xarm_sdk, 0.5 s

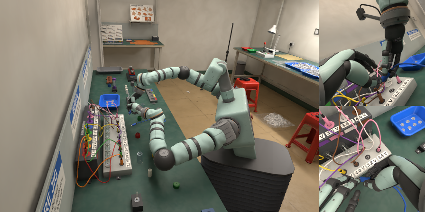R 682 74 133, -17 68 -71, 72 -40 -56, 6, tips 13 30 105, 20 47 106, 6 49 105. L 665 104 150, 64 -42 -65, -72 -4 -69, 22, tips 12 -22 105, 21 -57 105, 5 -56 105. Base. Camera 206 1131 747, 24 -86 -45, -95 -30 5
right.set_servo_cartesian([681.8, 74.1, 133.4, -141.7, -25.0, 42.5])
right.set_gripper_position(60)
right.move_thumb(12.8, 29.7, 104.6)
right.move_index(20.0, 47.0, 105.7)
right.move_middle(5.6, 48.9, 105.0)
left.set_servo_cartesian([664.8, 104.3, 149.7, -133.0, -19.1, -106.0])
left.set_gripper_position(228)
left.move_thumb(12.5, -22.0, 104.8)
left.move_index(20.6, -56.6, 105.5)
left.move_middle(4.8, -55.7, 105.3)
base.move(0.0, 0.0, 0.0)

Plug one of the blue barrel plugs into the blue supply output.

right.set_servo_cartesian([598.8, 29.4, 141.7, -159.7, -24.6, 72.5])
right.set_gripper_position(0)
right.move_thumb(13.8, 42.8, 99.6)
right.move_index(19.0, 40.0, 102.7)
right.move_middle(4.4, 42.9, 102.0)
left.set_servo_cartesian([670.6, 80.8, 127.0, -152.3, -8.7, -110.5])
left.move_thumb(12.7, -22.1, 104.8)
left.move_index(20.5, -56.7, 105.4)
left.move_middle(4.8, -55.8, 105.2)
base.move(0.0, -0.1, 0.0)
